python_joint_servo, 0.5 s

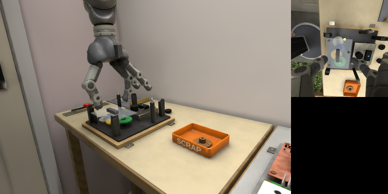R joints -54 16 -62 119 0 64 -22, 491 -7 902, 0 0 -100, 98 -21 0, 72, tips 0 -48 176, 30 125 157, 0 46 178, -30 125 157. Torso joints 625. Camera 138 -383 1028, 79 56 -25, 57 -82 -7
arm.servo_j([-0.950, 0.282, -1.083, 2.082, 0.008, 1.110, -0.391])
arm.gripper.move(0.072)
arm.move_thumb(0.000, -0.048, 0.176)
arm.move_index(0.030, 0.125, 0.157)
arm.move_middle(0.000, 0.046, 0.178)
arm.move_ring(-0.030, 0.125, 0.157)
torso.move(0.625)

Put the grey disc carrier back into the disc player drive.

arm.servo_j([-0.759, 0.403, -0.880, 1.874, 0.065, 1.171, -0.855])
arm.gripper.move(0.036)
arm.move_thumb(0.000, -0.029, 0.176)
arm.move_middle(0.000, 0.026, 0.178)
arm.move_ring(-0.030, 0.125, 0.156)
